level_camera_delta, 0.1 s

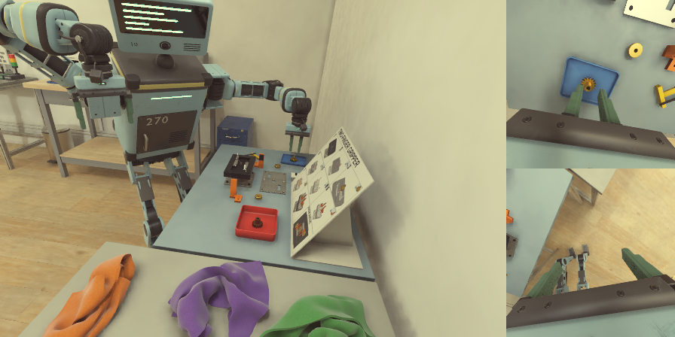R -395 237 720, 0 100 0, -79 0 -61, 110. L 231 461 1162, 0 100 -1, -99 0 14, 28. Base. Camera 531, 3 45 89, 100 -7 0

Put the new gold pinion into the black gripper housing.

R500500500 L505516510500500500500 B500500500
